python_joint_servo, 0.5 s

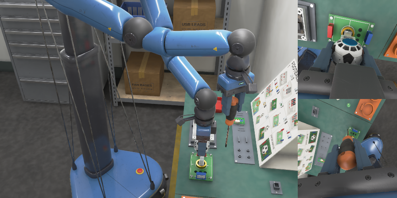R joints -17 65 38 0 -103 -142, 714 -20 385, 0 0 -100, -36 -93 0, 33. L joints -21 35 46 0 -82 57, 591 19 114, 0 0 -100, 59 -81 0, 60. Torso joints 832. Base. Camera 1123 -775 1045, -57 56 -60, 72 70 -3
right.servo_j([-0.301, 1.132, 0.660, -0.004, -1.789, -2.470])
right.gripper.move(0.033)
left.servo_j([-0.369, 0.613, 0.812, -0.003, -1.426, 1.003])
left.gripper.move(0.060)
torso.move(0.832)
base.move(0.000, 0.000, 0.000)

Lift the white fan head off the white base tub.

right.servo_j([-0.301, 1.130, 0.667, -0.005, -1.793, -2.470])
right.gripper.move(0.000)
left.servo_j([-0.368, 0.611, 0.807, 0.001, -1.417, 1.001])
left.gripper.move(0.084)
